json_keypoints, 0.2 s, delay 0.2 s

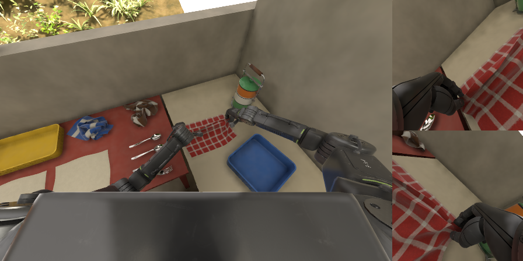R 555 -190 860, 5 2 -100, 93 36 5, 0, tips 13 33 103, 19 45 105, 5 46 105, -9 36 47, -18 35 42. L 466 70 860, 4 1 -100, -96 -28 -5, 0, tips 13 -37 103, 20 -47 105, 4 -45 104, -8 -36 47, -18 -35 43. Base. Head 0 60. Camera 120 -1 1493, 50 0 -87, 0 -100 0
{"right": {"points": [548.9, -192.4, 980.0, 545.4, -193.8, 859.7, 564.4, -186.6, 860.7], "thumb": [13.4, 32.5, 103.3], "index": [19.4, 45.4, 105.0], "middle": [5.3, 45.7, 104.8], "ring": [-8.9, 35.9, 46.6], "little": [-18.3, 35.3, 42.4]}, "left": {"points": [461.1, 68.1, 980.0, 456.7, 66.7, 859.7, 475.9, 72.4, 860.6], "thumb": [13.1, -36.7, 102.6], "index": [19.8, -46.8, 105.2], "middle": [4.3, -45.3, 103.9], "ring": [-8.2, -35.8, 47.3], "little": [-18.1, -34.8, 43.0]}, "base": [0.0, 0.0, 0.000], "head": [0.000, 1.046]}

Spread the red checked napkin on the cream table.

{"right": {"points": [551.3, -198.4, 1016.1, 557.2, -196.2, 895.9, 575.7, -189.1, 898.6], "thumb": [14.6, 50.1, 95.7], "index": [18.3, 36.7, 101.5], "middle": [4.6, 37.2, 100.5], "ring": [-9.1, 36.1, 46.4], "little": [-17.7, 34.5, 43.0]}, "left": {"points": [459.7, 60.3, 1016.3, 465.0, 63.3, 896.0, 484.2, 68.4, 898.6], "thumb": [15.1, -51.3, 95.9], "index": [17.8, -36.7, 101.2], "middle": [4.3, -39.3, 100.7], "ring": [-8.2, -35.3, 47.2], "little": [-17.8, -34.8, 43.0]}, "base": [0.0, 0.1, 0.000], "head": [0.002, 1.046]}
